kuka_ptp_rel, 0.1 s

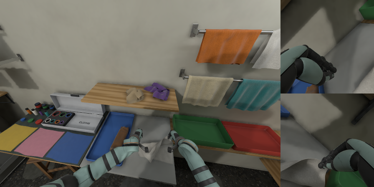R joints 10 12 -20 91 19 -49 35, 492 -128 110, 24 20 -95, 96 10 26, 0, tips 12 45 103, 18 39 104, 3 39 105. L joints 18 16 -43 91 1 -65 78, 473 70 107, 26 -9 -96, -97 0 -26, 0, tips 11 -38 102, 20 -43 106, 2 -43 105. Torso joints 402. Base. Head 9 36. Camera 85 13 770, 80 12 -59, 15 -99 0

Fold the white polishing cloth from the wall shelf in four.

L: PTP_REL {A1 -1.16, A2 -1.11, A3 -0.44, A4 0.50, A5 -2.21, A6 -1.18, A7 0.88}
L: GRIP(21.0)
L: SET_thumb({thumb_x 0.1, thumb_y 9.3, thumb_z 0.0})
L: SET_index({index_x -0.8, index_y -9.3, index_z 0.1})
L: SET_middle({middle_x 0.0, middle_y -6.2, middle_z 0.0})
